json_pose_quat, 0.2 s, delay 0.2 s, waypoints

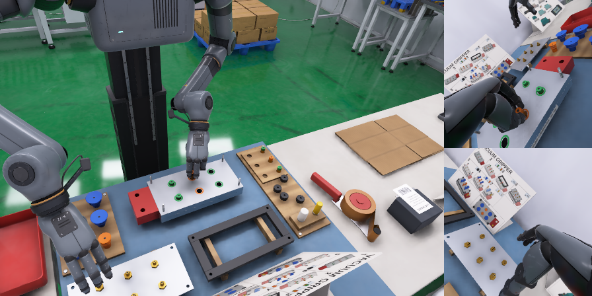R 557 -285 193, 0 1 -100, 97 25 0, 96, tips 17 -13 122, 29 106 123, 6 107 125, -18 107 121. L 332 49 87, 6 -5 -100, -92 38 -7, 6, tips 16 -35 123, 25 -59 125, 6 -57 124, -14 -43 57. Base. Camera 937 -230 821, -62 39 -68, 46 88 9
{"right": {"position": [0.557, -0.285, 0.193], "rotation": [0.001, -0.613, -0.790, -0.003], "gripper": 0.096, "thumb": [0.017, -0.013, 0.122], "index": [0.029, 0.106, 0.123], "middle": [0.006, 0.107, 0.125], "ring": [-0.018, 0.107, 0.121]}, "left": {"position": [0.332, 0.049, 0.087], "rotation": [0.012, -0.556, 0.830, -0.036], "gripper": 0.006, "thumb": [0.016, -0.035, 0.123], "index": [0.025, -0.059, 0.125], "middle": [0.006, -0.057, 0.124], "ring": [-0.014, -0.043, 0.057]}, "base": [0.000, 0.000, 0.000]}

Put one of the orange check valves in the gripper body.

{"right": {"position": [0.557, -0.286, 0.193], "rotation": [0.000, -0.612, -0.791, -0.002], "index": [0.029, 0.106, 0.124]}, "left": {"position": [0.332, 0.049, 0.085], "rotation": [0.010, -0.556, 0.830, -0.034], "gripper": 0.000, "thumb": [0.018, -0.052, 0.117], "index": [0.024, -0.048, 0.121], "middle": [0.006, -0.049, 0.120], "ring": [-0.013, -0.042, 0.058]}, "base": [0.000, 0.000, 0.001]}
